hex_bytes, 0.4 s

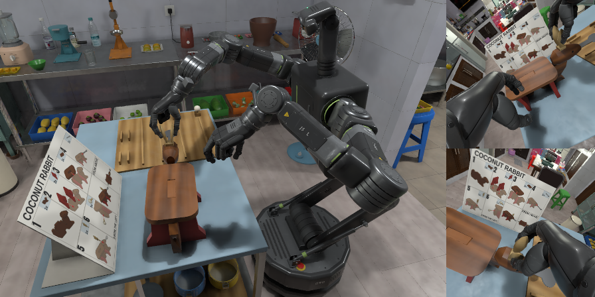R -192 533 830, 6 96 -26, -99 2 -15, 30, tips 16 23 124, 24 68 125, 7 68 125, -10 43 56, -22 41 51. L -3 513 672, -9 99 11, 98 7 19, 52, tips 15 -13 124, 24 -81 125, 7 -80 125, -10 -40 66, -22 -40 59. Base. Camera 772, -1 59 81, 100 1 0

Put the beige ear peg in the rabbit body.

800800800800800800ADA7CC6328A68258F98488078CF85180080080080080080080080080080080080075B800800800800800800800800800800800800800800800800800800
